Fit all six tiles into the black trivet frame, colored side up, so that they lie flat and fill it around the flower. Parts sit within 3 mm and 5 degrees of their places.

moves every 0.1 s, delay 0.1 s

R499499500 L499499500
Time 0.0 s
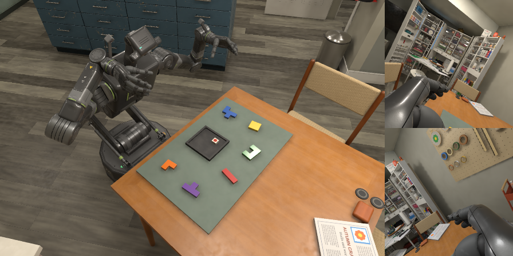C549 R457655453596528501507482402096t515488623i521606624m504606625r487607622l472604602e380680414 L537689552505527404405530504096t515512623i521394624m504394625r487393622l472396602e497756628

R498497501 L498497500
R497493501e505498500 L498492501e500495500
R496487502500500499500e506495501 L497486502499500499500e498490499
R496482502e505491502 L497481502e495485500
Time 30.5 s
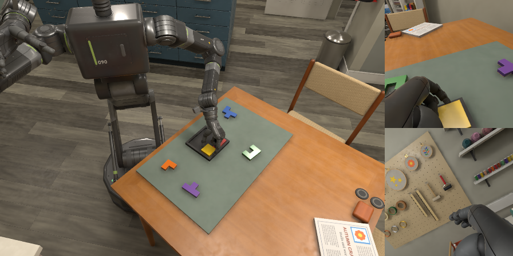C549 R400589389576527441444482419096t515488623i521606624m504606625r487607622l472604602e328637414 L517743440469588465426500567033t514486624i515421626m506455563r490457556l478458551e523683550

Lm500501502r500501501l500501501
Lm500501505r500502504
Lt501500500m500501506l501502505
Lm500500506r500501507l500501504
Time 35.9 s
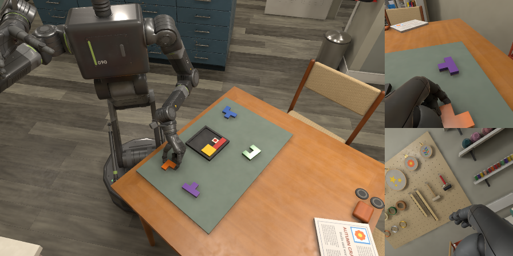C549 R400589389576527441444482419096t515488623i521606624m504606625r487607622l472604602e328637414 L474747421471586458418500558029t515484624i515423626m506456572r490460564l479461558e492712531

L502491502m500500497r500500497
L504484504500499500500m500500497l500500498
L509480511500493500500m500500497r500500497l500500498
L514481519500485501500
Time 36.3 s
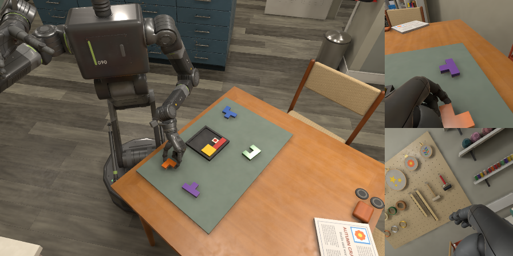C549 R400589389576527441444482419096t515488623i521606624m504606625r487607622l472604602e328637414 L475744422471586458418500557029t515484624i516423626m506456569r491460561l479460555e493712532

L517485524500480501500m500500497r500500497l500499498
L518490525500479500500
L519493524500479499500i500514498m500500497r499499498l500499498
L519495524500478500500e478498514
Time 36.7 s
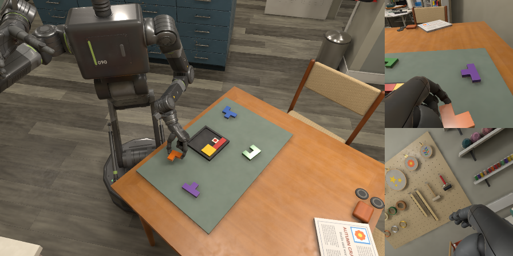C549 R400589389576527441444482419096t515488623i521606624m504606625r487607622l472604602e328637414 L481738430480586452407500537029t515484624i516423626m506456565r491460558l479460553e485711539

L519497524501478500500e491497510
L519498525501478500500m500499499r500498499l500499499e495497508
L520498524500479500500e495498507
L519499524500479500500e499498505
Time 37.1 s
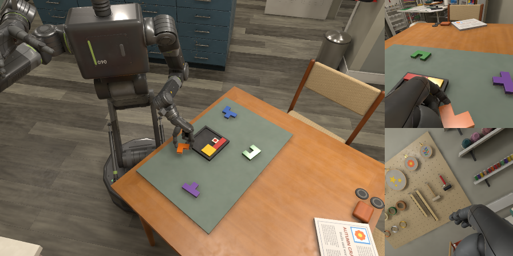C549 R400589389576527441444482419096t515488623i521606624m504606625r487607622l472604602e328637414 L489736440495586449400500508029t515484624i514423626m506456564r490459557l478459552e480710543

L519499524500479500500e497499503
L519499523501478499500e499499501
L519500523501478500500e500500500
L519500523501479500500e497500500
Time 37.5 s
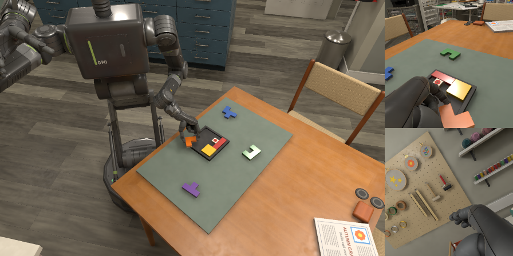C549 R400589389576527441444482419096t515488623i521606624m504606625r487607622l472604602e328637414 L497736450510586450402500479030t515484624i514423626m506455563r490458556l478458551e479710545

L519501523500479500500e490502500
L518501522500479500500e485502499
L518501522501479500500e484503497
L517502521501479500500e485503495
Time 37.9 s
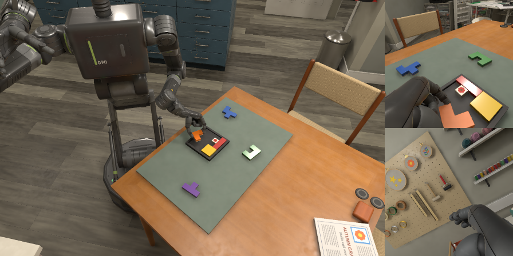C549 R400589389576527441444482419096t515488623i521606624m504606625r487607622l472604602e328637414 L505736459524586455412499452030t515484624i514423626m506455563r490458556l478458551e476710546

L516504519500479500500e486504493
L514505515500482499500
L510506511501487500500
L506506506501492500500
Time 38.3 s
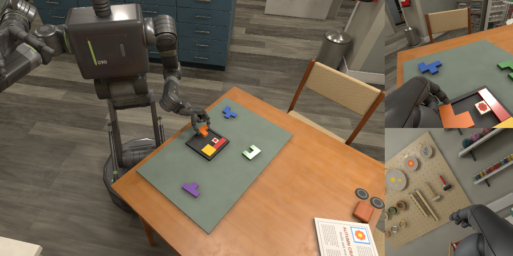C549 R400589389576527441444482419096t515488623i521606624m504606625r487607622l472604602e328637414 L512738467536586463429500430030t515484624i514423626m506455563r490458556l478458551e470711544

L503504503
hold
hold
hold
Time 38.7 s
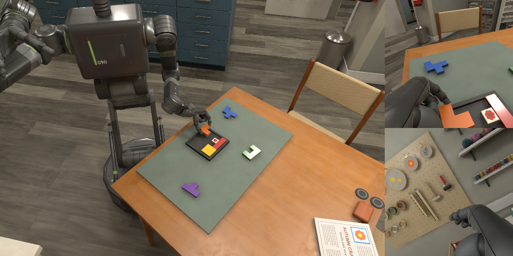C549 R400589389576527441444482419096t515488623i521606624m504606625r487607622l472604602e328637414 L513739469538586466434500425030t515484624i514423626m506455563r490458556l478458551e469711543

hold
L500501498500500499500
L500502498500501498500
L500504498500501497500
L500506500499500497500
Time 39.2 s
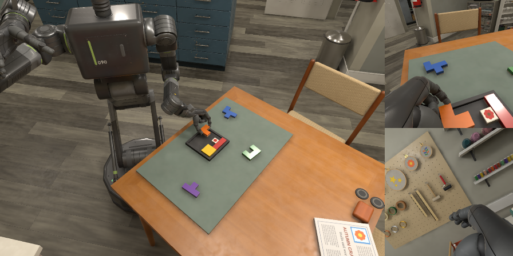C549 R400589389576527441444482419096t515488623i521606624m504606625r487607622l472604602e328637414 L513740469540585466433501425030t515484624i514423626m506455563r490458556l478458551e469711543

L499506501497500496500
L499506501495500496500
L499505501496500496500
L500504500497500497500t500489499i502511499
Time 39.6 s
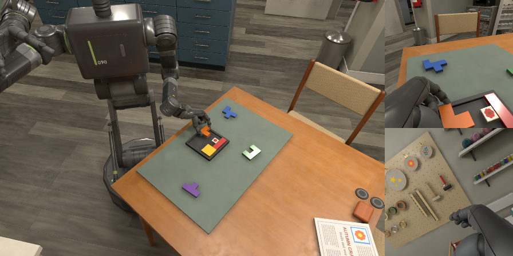C549 R400589389576527441444482419096t515488623i521606624m504606625r487607622l472604602e328637414 L513743469544582462434502425030t515484624i514423626m506455563r490458556l478458551e468710545

L500501500t500496500i501504500
Lt500501500i500499500
Lt500501500i499499500
Lt500502500i499498500
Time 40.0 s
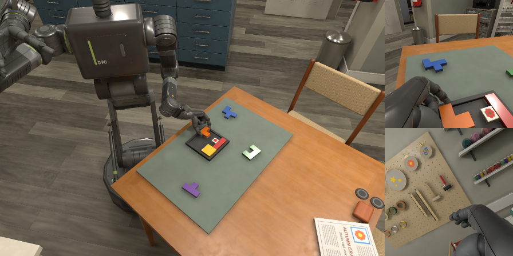C549 R400589389576527441444482419096t515488623i521606624m504606625r487607622l472604602e328637414 L513743469546580461433502425032t515485625i515422626m506455563r490458556l478458551e467710546

Lt501502500i500498500
Lt500503500i500496500m500500501
Lm500501505r500502503l500500503
Lt500501500i501498500m500500506r500502506l501502505
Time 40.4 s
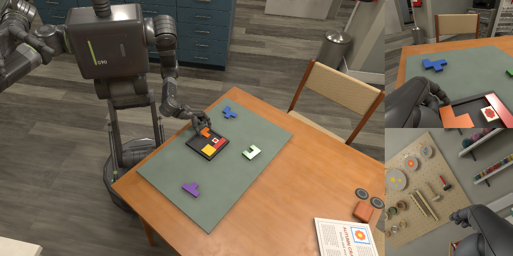C549 R400589389576527441444482419096t515488623i521606624m504606625r487607622l472604602e328637414 L513743469546580461433502425036t515488625i514419626m506455563r490458556l478458551e467710546

Li501500500m500500506r500501505l501503505
Lm500500506r500500503l501502504
Lm500501505r500500502l500500503
Lr500500502l500500502
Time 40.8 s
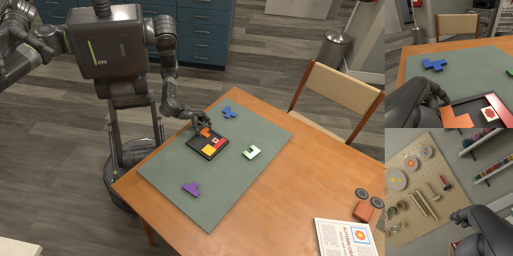C549 R400589389576527441444482419096t515488623i521606624m504606625r487607622l472604602e328637414 L513743469546580461433502425036t515488625i515418626m506456571r490459562l479461557e467710546

Lm500500502r500500502l500500502
Lr500500502
Lr500500502
L501495499r500500502l500500501
L502486498e504501497
L510478494e510503493
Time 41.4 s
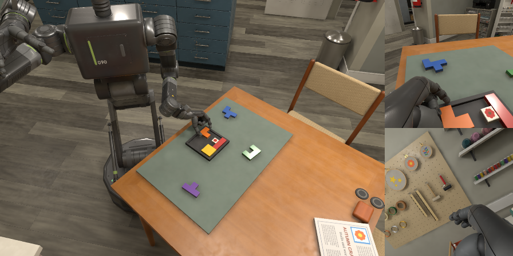C549 R400589389576527441444482419096t515488623i521606624m504606625r487607622l472604602e328637414 L513743469546580461433502425036t515488625i515418626m506456574r490460565l479461559e467710546

L521477488501501500500
L534480481501502501500t500507500i500494500
L543486476501503501500t500512500i500488500
L548491473501504502500t500515500i500485500e534506473
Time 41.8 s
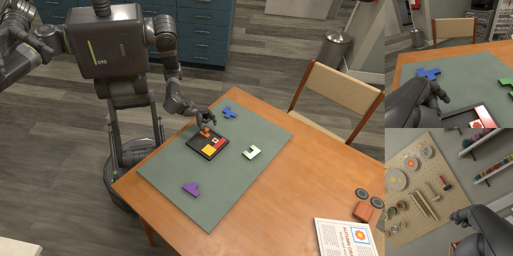C549 R400589389576527441444482419096t515488623i521606624m504606625r487607622l472604602e328637414 L520734465545580461432502426038t515489625i515417626m506456574r490460566l478461560e473712541

L551496471501504502500e536504472
L551498471501504501500i500496499e535501472
L550501473501504501500e531499473
L546502475501504501500e529497476
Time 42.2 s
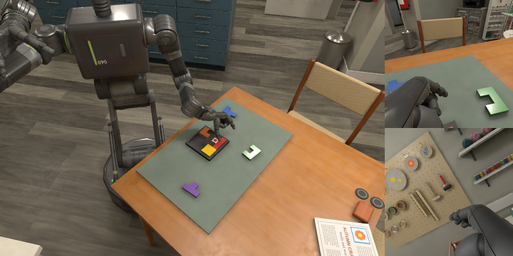C549 R400589389576527441444482419096t515488623i521606624m504606625r487607622l472604602e328637414 L540733454541582460429501430060t515504625i515402626m506456574r490460566l478461560e486714530

L542504477500503501500e526496478
L536505479500503501500
L531507483
L525508486501502501500
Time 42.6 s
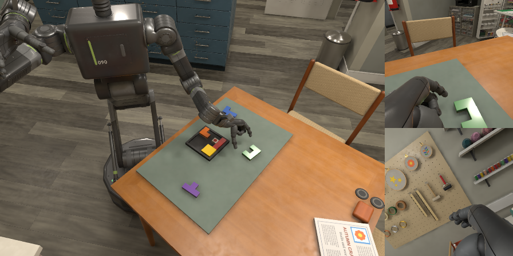C549 R400589389576527441444482419096t515488623i521606624m504606625r487607622l472604602e328637414 L557734445538583459426500433060t515504625i515402625m506456574r490460566l478461560e497712521

L519510489
L513510492500502500500
L507510496500501500500
L503507499
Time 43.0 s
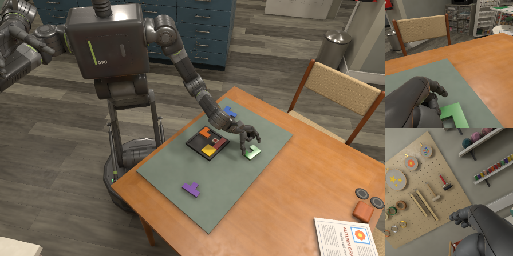C549 R400589389576528441444482419096t515488623i521606624m504606625r487607622l472604602e328637414 L565738440536584459424500435060t515504625i515402625m506456574r490460566l478461560e501711516

hold
hold
hold
hold
hold
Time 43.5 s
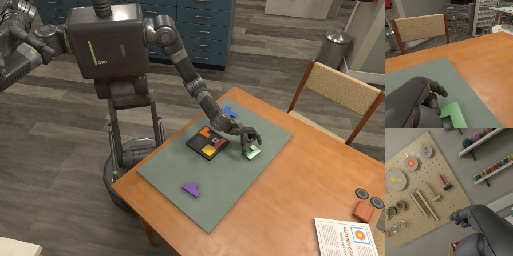C549 R400589389576527441444482419096t515488623i521606624m504606625r487607622l472604602e328637414 L566740440536584459424500435060t515504625i515402625m506456574r490460566l478461560e500711516

L499499500
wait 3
L500504500
L500510500
L500513499
L501511499t500498500i500503501
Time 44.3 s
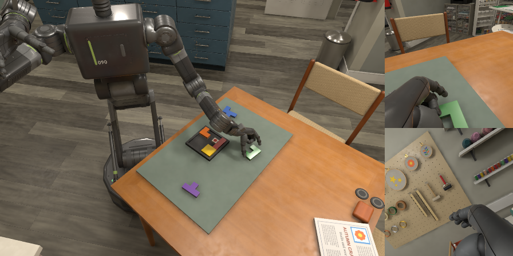C549 R400589389576527441444482419096t515488623i521606624m504606625r487607622l472604602e328637414 L566742440536584459424500435060t515504625i515402625m506456574r490460566l478461560e500712516

L501507499i500504501e502499501
L500505500t500494501i500508501m500500498r500500499l501500498
Lt500500499i500499500m499500500r499500500l501500500
Lt500496500i500502500m500500499r500500499
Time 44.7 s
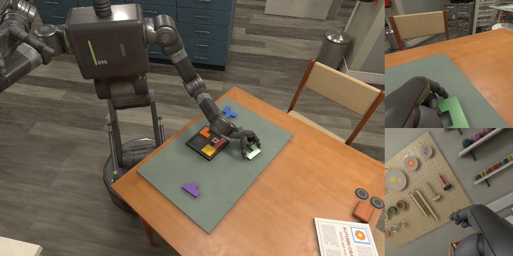C549 R400589389576527441444482419096t515488623i521606624m504606625r487607622l472604602e328637414 L567746439536584459424500435055t515502625i515407626m506456574r490460566l479461559e500711516

Lt500492501i500507501m500500498r500500497l500500498
Lt500490501i500510501m500500497
Lt500502499i500496499m500500501r500500501l500500501
Lt500498500i500501500r500500502l500500502
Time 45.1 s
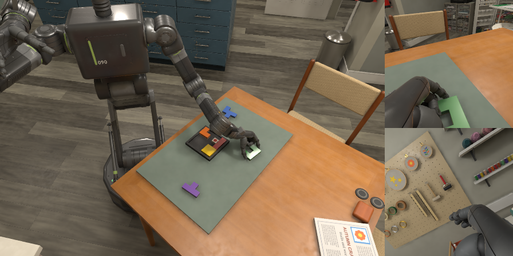C549 R400589389576527441444482419096t515488623i521606624m504606625r487607622l472604602e328637414 L567746440536584459424500435050t515497625i515409626m506456572r490460563l479461557e500711516

Lt500492500i500506500m500500499r500499500l500500499
Lt501487501i501512501m500500497r500500497
Lr500500497l501500497
L500496500500502500500t501488500i501511500m500500497r500500497l501499498
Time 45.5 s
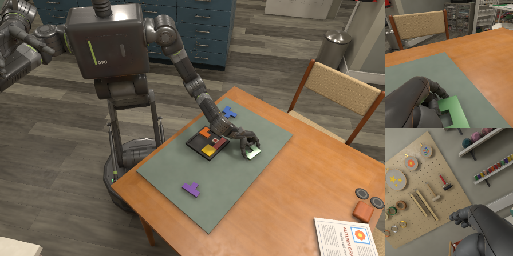C549 R400589389576527441444482419096t515488623i521606624m504606625r487607622l472604602e328637414 L567746439536584459424500435049t515497625i515409626m506456571r490459564l479461557e500712516

L500489500500504500500m500500497r500500497l501499498
L500486501499509500500t500489500m500500497l500500498
L500488502500515500500m500500497r500500497l500500498
L500492502500519500500
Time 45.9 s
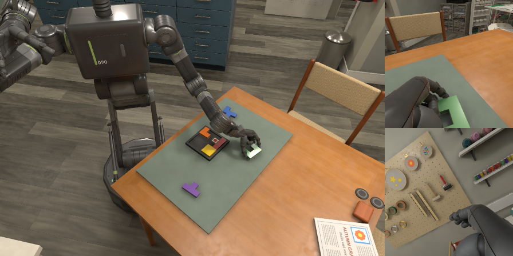C549 R400589389576528441444482419096t515488623i521606624m504606625r487607622l472604602e328637414 L567743439533584456420500439049t515496625i515409626m506456568r490460560l479460555e501711518

L501494501500521500500m500500497r500499497l500499498
L501497501499521500500e517484530
L501498501499521500500
L501499501500521500500t501489500m500499498r499499499l500499499
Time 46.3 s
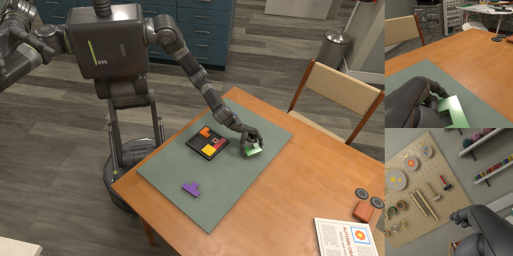C549 R400589389576527441444482419096t515488623i521606624m504606625r487607622l472604602e328637414 L567742440520584449407500463048t515496625i515409626m506456564r490459557l479459552e506706529

L500501500500521500500
L501503500500520500500
L501506500500520500500r500499499l500500499e521476518
L501507500500517500500
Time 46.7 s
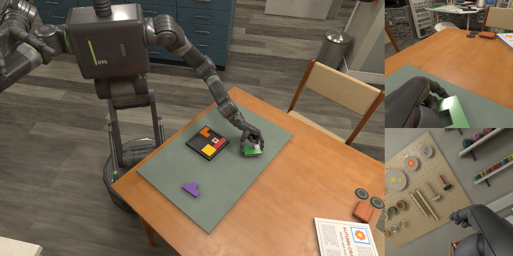C549 R400589389576527441444482419096t515488623i521606624m504606625r487607622l472604602e328637414 L566743440505584446400500491049t515496625i515409626m506455563r490458556l478458551e513699538

L500508501500511500500
L499506500499505500500
L499504500
Lt501494500i500506500
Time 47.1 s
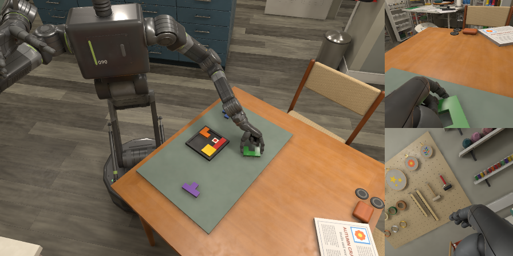C549 R400589389576527441444482419096t515488623i521606624m504606625r487607622l472604602e328637414 L567746440496584445400500508049t515496625i515409626m506455563r490457556l478458551e518693542

Lt499500500i500501500
Lt500501500i500499500
Lt500502500i500498500
Li500498500
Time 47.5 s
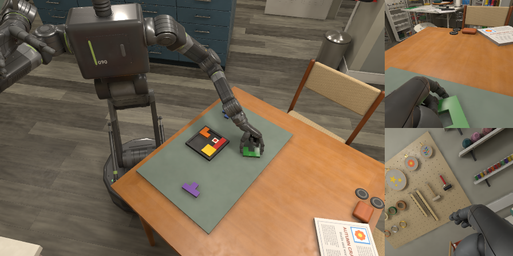C549 R400589389576527441444482419096t515488623i521606624m504606625r487607622l472604602e328637414 L566746440495583445400500508051t514498624i515408625m506455563r490457556l478458551e518693542

hold
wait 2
L499491499501498500500t500501500m500501503r500501502l500501501
L499484499501495500500t500502500m500501507r500502506l501502505
L498482498500489499500i500499500m500502507r500501505l501501504
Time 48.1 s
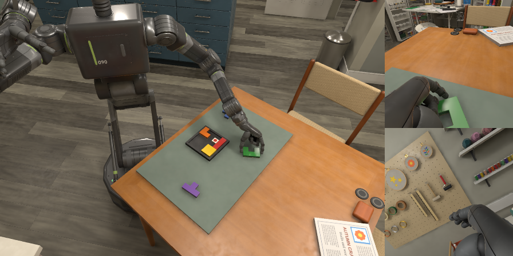C549 R400589389576527441444482419096t515488623i521606624m504606625r487607622l472604602e328637414 L566745440496584445400500506053t515499624i515406625m506456564r490458557l478459551e518693542

L497488498500483500500t500497500i500502500m500500509r500501508l501501508
L496493498500480500500t500491500i500508500e483522481
L497495497501479500500t500489500i500512500e485520477
L497497497501479500500t500489500i500511500
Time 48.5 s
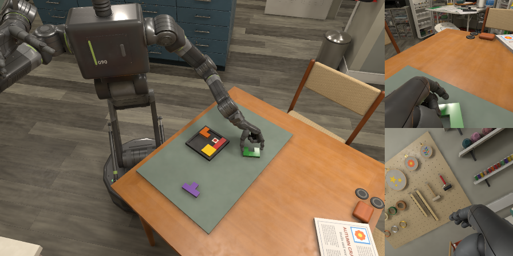C549 R400589389576527441444482419096t515488623i521606624m504606625r487607622l472604602e328637414 L566740439509584446401500484046t515495625i515411626m506456574r490460565l479461559e513699538

L497497497501479500500t500489500i500511500
L497498498501479500500t500490500i500511500
L498498497501479500500t500491500i500505500
L498498497501479500500t500498500i500505500
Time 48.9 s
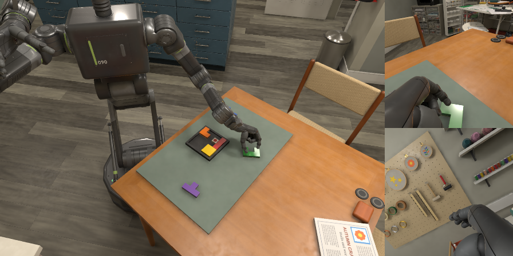C549 R400589389576527441444482419096t515488623i521606624m504606625r487607622l472604602e328637414 L566739439524584452410500456027t515483625i515425626m506456574r490460566l479461560e507707527

L498499497501479500500t501498500e491509468
L498499497500479500500i500504500l500500499
L498499497500479500500t501494499i501508499m500500498r500500499l500500498
L498499497501479501500t500499500i500502500m500501500r500500501l500501500
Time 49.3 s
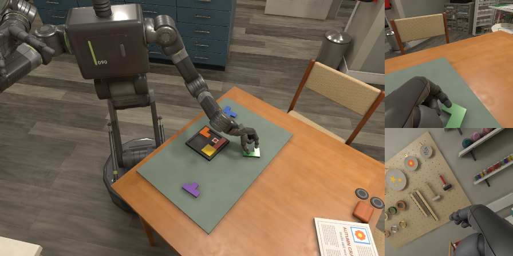C549 R400589389576528441444482419096t515488623i521606624m504606625r487607622l472604602e328637414 L566739438536584460426500432022t515480625i515428626m506456574r490460566l479461560e502711514

L498499497501479501500t500499500i500499500m500500501r500500501
L498499497501479500500i499496500m500500501r500500501
L498499498501479500500
L498500497500479500500e498495468
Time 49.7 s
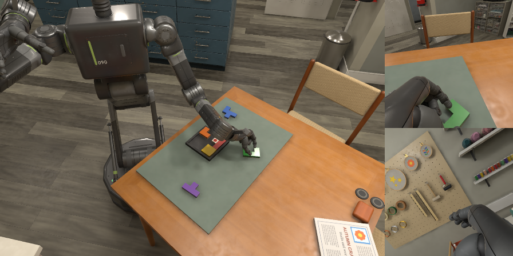C549 R400589389576528441444482419096t515488623i521606624m504606625r487607622l472604602e328637414 L565739437545585473448500414020t515478624i515429625m506456574r490460566l478461560e499712501

L499500497500479501500
L499500498500479501500e492493464
L499501498500479501500e484493460
L499503498500482500500e484492463
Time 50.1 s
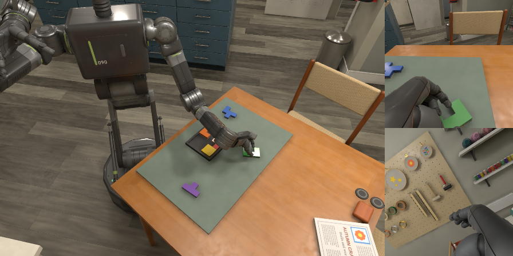C549 R400589389576528441444482419096t515488623i521606624m504606625r487607622l472604602e328637414 L565740437550586487475500403020t515478624i515428625m506456574r490460566l478461560e497709487

L499504498501486500500
L499502499500492500500
hold
L500499501500499500500
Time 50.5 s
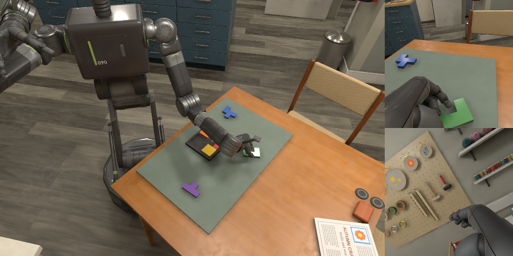C549 R400589389576528441444482419096t515488623i521606624m504606625r487607622l472604602e328637414 L565741436551586496492500400020t515478624i515428625m506456574r490460566l478461560e493706476

hold
hold
hold
L500504501
L500509502500501500500
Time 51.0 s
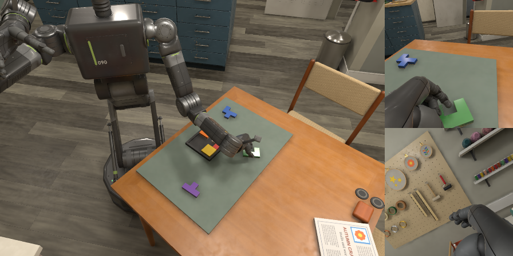C549 R400589389576528441444482419096t515488623i521606624m504606625r487607622l472604602e328637414 L565741436551586496492500400020t515478624i515428625m506456574r490460566l478461560e493706476

L500512502
L499509501t500497500i500502500
L499507501t500496500
L499504501t500492499i501507499m500500498r500500498l501499498
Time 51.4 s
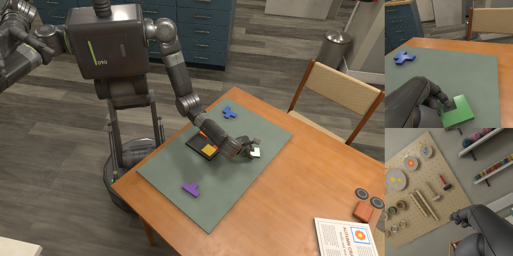C549 R400589389576528441444482419096t515488623i521606624m504606625r487607622l472604602e328637414 L565745437551586496491501400019t515477624i515429625m506456574r490460566l478461560e493707476

L500502501t500499500i500501500m500500501r500500499l500499500
Lt500495499i500505499m500500499l500500499
Lt499503500i499499500m500500501r500500501l500500501
Lt499499500i499501500
Lt500502501i500502501
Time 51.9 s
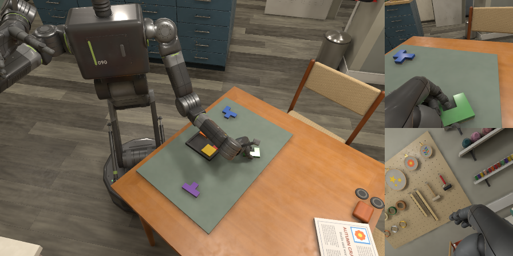C549 R400589389576528441444482419096t515488623i521606624m504606625r487607622l472604602e328637414 L565747437551586496491500400013t515473624i515433625m506457574r490460566l478461559e493707476

hold
Lt500501500i500504500
Li500506500
Lt500495499i500504499
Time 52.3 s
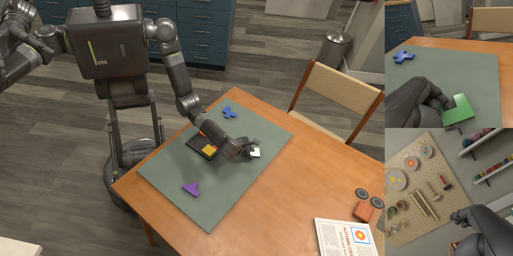C549 R400589389576528441444482419096t515488623i521606624m504606625r487607622l472604602e328637414 L565747437551586496491500400013t515474625i515435626m506457574r490460566l479461560e493707476

Lt500490498i501508498m500500498r500500498l500500498
Lt501485497i502511496m500500497r500500497l501500497
L499497500
L497490501t501486496i502512496m500500497r500500497l501499497
L494483502500502500500m500500497r500500497
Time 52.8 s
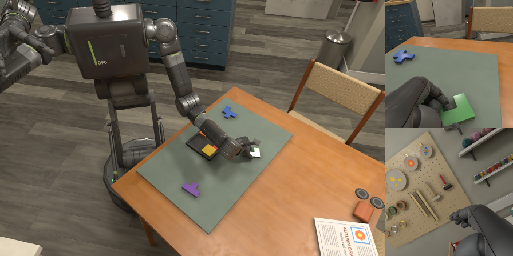C549 R400589389576528441444482419096t515488623i521606624m504606625r487607622l472604602e328637414 L565747437551586496491501400010t515472624i515437625m506456572r490460564l479461557e493707476

L489481505500508500500m500500497l500500498
L484483508500515500500m500500497r500500497l500500498
L480487509500520500500
L480490510500521499500m500500497r500499497l500499498
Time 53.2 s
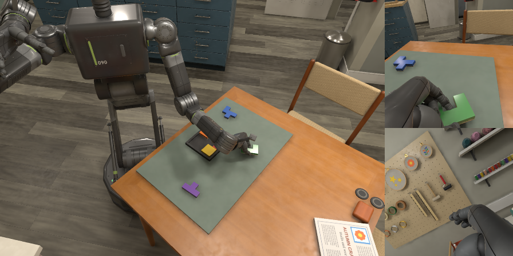C549 R400589389576528441444482419096t515488623i521606624m504606625r487607622l472604602e328637414 L561740438550586491481500402010t515471624i515436625m507456568r490460560l479460555e490710482

L479493510500521499500
L480494509500520500500t502488497m500500497r500499498l500499498
L479495509500521500500e494507540
L480496509500521500500e497504542
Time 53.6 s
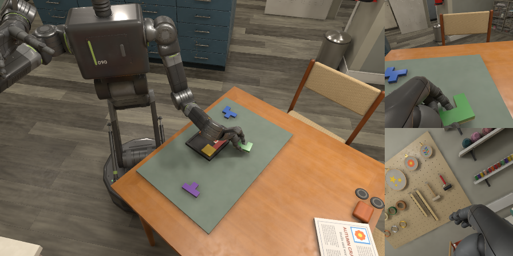C549 R400589389576527441444482419096t515488623i521606624m504606625r487607622l472604602e328637414 L553737441546586477454500411010t515471624i515436625m507456565r490459558l479459552e485715498

L480497509500521500500i502513496m500499498r499499499l500499499
L480497509500521500500
L480497509500521500500e505496544
L480497509500521500500t501487497r500499499e509494544
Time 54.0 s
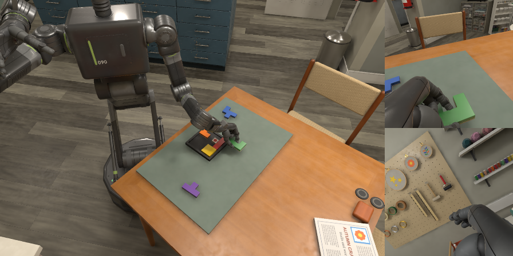C549 R400589389576527441444482419096t515488623i521606624m504606625r487607622l472604602e328637414 L545736444537586465431500428010t515471624i515436625m507455563r490458556l478458551e483717514

L480498508500521500500e507492542
L480499508500521500500e504490541
L480499508500521500500e505487540
L480499508500521500500e507485540
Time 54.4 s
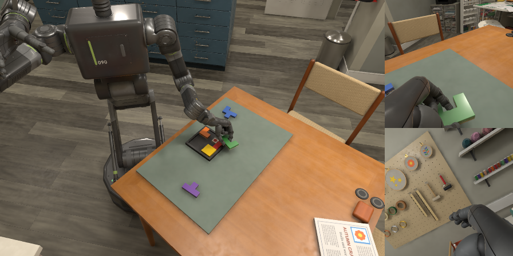C549 R400589389576527441444482419096t515488623i521606624m504606625r487607622l472604602e328637414 L536736447526586456413501451010t515471624i515436625m507455562r490457556l478458551e486714531

L480499508500521500500e509483539
L481499508500521500500e511480537
L481499507500521500500e513478535
L481499507500521500500e514476532
